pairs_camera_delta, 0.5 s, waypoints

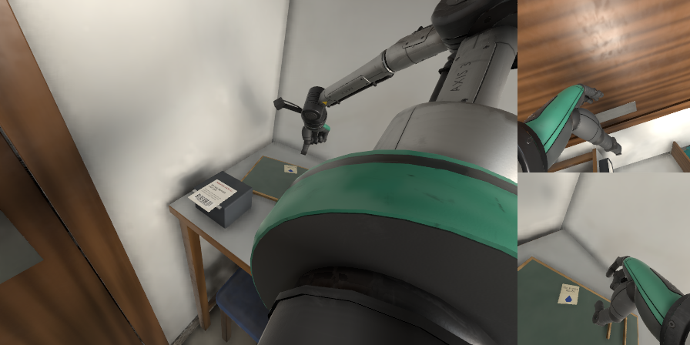R 164 -80 737, -4 78 62, 44 -54 72, 34, tips 15 13 110, 15 81 111, 6 43 74, -10 40 66, -21 39 60. L -394 251 24, 30 -79 53, 95 18 -27, 96, tips 15 12 123, 21 -106 124, 4 -106 125, -13 -107 122, -28 -104 102. Base. Head -60 33. Camera 1351, 8 -81 -58

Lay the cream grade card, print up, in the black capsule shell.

R: position x=-40 y=+38 z=+34 rotation rx=-1.5 ry=-17.2 rz=-11.2 thumb thumb_x=+1 thumb_y=+0 thumb_z=+0 index index_x=+0 index_y=+0 index_z=+0 middle middle_x=+0 middle_y=+0 middle_z=+0 little little_x=+0 little_y=+0 little_z=+0 | L: position x=+0 y=+0 z=+0 | base forward=+0 left=+0 turn_left=+0.0 | head pan=+0.2 tilt=+0.0
